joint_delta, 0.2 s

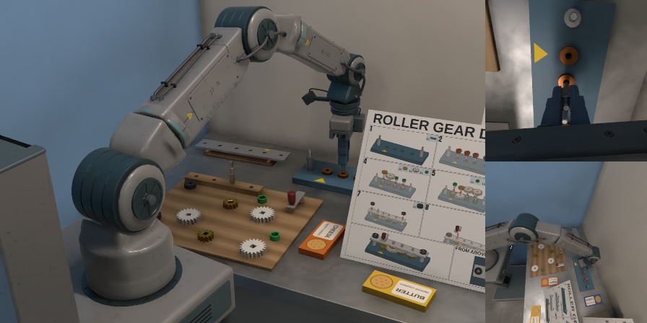R joints -1 60 -8 62 8 58 66, 724 -39 68, 0 0 -100, 96 27 0, 9. Torso joints 596. Base. Camera -539 -693 765, 72 54 -44, 58 -81 -5

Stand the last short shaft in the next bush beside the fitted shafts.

R500503500499500498500491 B500500500
